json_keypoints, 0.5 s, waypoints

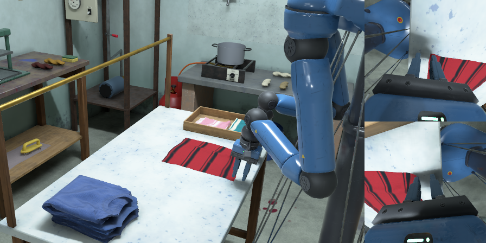R 245 -114 28, 14 0 -99, -99 1 -14, 26. L 243 93 29, 14 0 -99, 99 0 14, 26. Base. Camera -20 1340 759, 34 -86 -39, -92 -39 5
{"right": {"points": [227.6, -113.4, 147.2, 267.8, -113.8, 31.7, 221.8, -113.6, 25.1]}, "left": {"points": [225.2, 93.2, 147.7, 265.3, 92.8, 32.3, 219.8, 93.0, 25.7]}, "base": [0.0, 0.0, 0.000]}

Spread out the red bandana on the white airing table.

{"right": {"points": [227.7, -114.6, 154.9, 268.7, -114.9, 39.2, 217.7, -114.7, 32.6]}, "left": {"points": [226.6, 92.6, 155.3, 268.0, 92.3, 39.8, 217.5, 92.5, 33.0]}, "base": [0.0, 0.1, 0.000]}
